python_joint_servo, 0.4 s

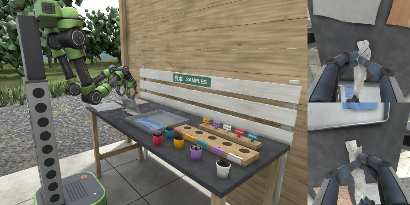R joints -19 10 111 -12 -82 -163, 543 -83 952, 0 0 -100, -100 0 0, 0, tips 0 -3 140, 12 5 144, -12 5 144. L joints -20 9 112 -12 -83 -163, 538 84 951, 0 0 -100, 100 0 0, 0, tips 0 7 142, 12 -9 144, -12 -8 144. Torso joints 654. Base. Camera -247 -1469 1320, 57 78 -25, 81 -59 -1
right.servo_j([-0.340, 0.166, 1.945, -0.217, -1.439, -2.851])
right.gripper.move(0.000)
right.move_thumb(0.000, -0.003, 0.140)
right.move_index(0.012, 0.005, 0.144)
right.move_middle(-0.012, 0.005, 0.144)
left.servo_j([-0.341, 0.154, 1.956, -0.217, -1.442, -2.848])
left.gripper.move(0.000)
left.move_thumb(0.000, 0.007, 0.142)
left.move_index(0.012, -0.009, 0.144)
left.move_middle(-0.012, -0.008, 0.144)
torso.move(0.654)
base.move(0.000, 0.000, 0.000)

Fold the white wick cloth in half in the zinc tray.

right.servo_j([-0.331, 0.249, 1.973, -0.209, -1.548, -2.882])
right.move_thumb(0.000, 0.015, 0.129)
right.move_index(0.012, -0.012, 0.135)
right.move_middle(-0.012, -0.012, 0.135)
left.servo_j([-0.335, 0.245, 1.975, -0.222, -1.556, -2.876])
left.move_thumb(0.000, -0.014, 0.129)
left.move_index(0.012, 0.009, 0.135)
left.move_middle(-0.012, 0.009, 0.135)
